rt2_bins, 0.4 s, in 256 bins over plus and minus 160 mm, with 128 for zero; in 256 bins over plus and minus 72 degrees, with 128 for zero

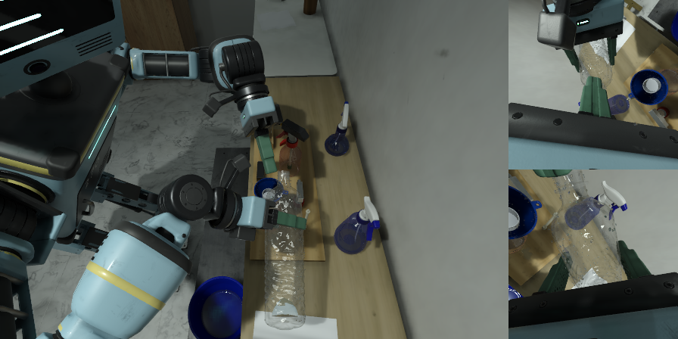R 603 -207 238, 78 10 -61, 61 -33 72, 67. L 572 -123 308, 25 -77 -58, -22 54 -81, 0. Base. Camera 571 -426 720, -6 58 -81, 100 3 -5

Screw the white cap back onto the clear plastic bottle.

0 128 128 128 128 128 128 109 128 128 128 165 75 70 254 128 128 128
